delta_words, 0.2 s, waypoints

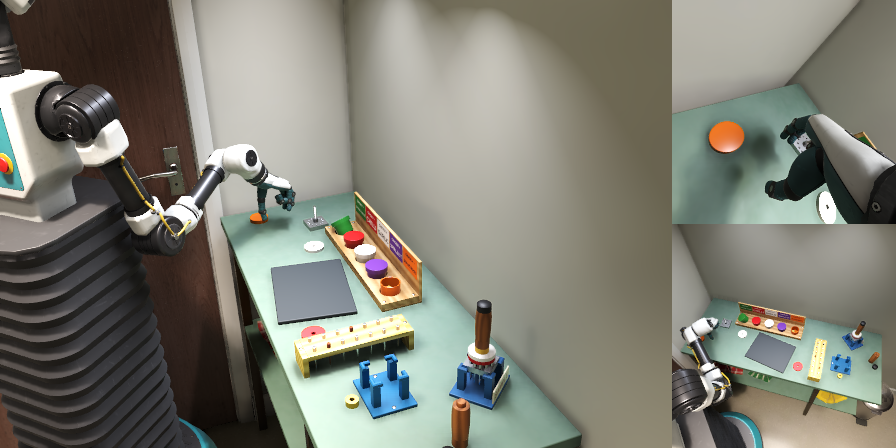R -220 815 1691, 0 100 -1, 70 0 71, 68, tips 15 6 124, 23 88 125, 6 88 125, -10 40 66, -21 39 59. Base. Camera 873, -3 46 89, 100 6 0

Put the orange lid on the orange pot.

R left 58 down 23 away 66 ccw 19 open 1t501499500i500501500m500500500r500500500l500500500 B500500500
